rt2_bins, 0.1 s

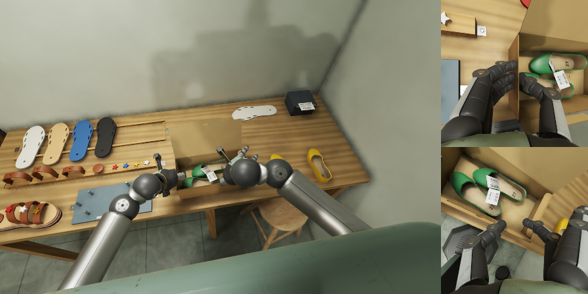R 464 -112 948, 48 3 -88, 51 -82 25, 28, tips 0 -24 145, 23 99 132, 0 22 147, -23 102 130. L 516 99 877, 51 -23 -83, -7 -97 22, 1, tips 0 13 143, 23 -4 145, 0 -5 145, -23 -7 146. Base. Head -10 56. Camera 123 -12 1630, 55 -10 -83, -17 -99 0

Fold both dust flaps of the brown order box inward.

0 124 136 128 122 129 141 198 128 128 128 128 128 128 128 128 128 128 128 128 128 128 127 128 128 128 255 128 128 128 128 129 128 128 129 128 128 129 127 128 128 128 128 128
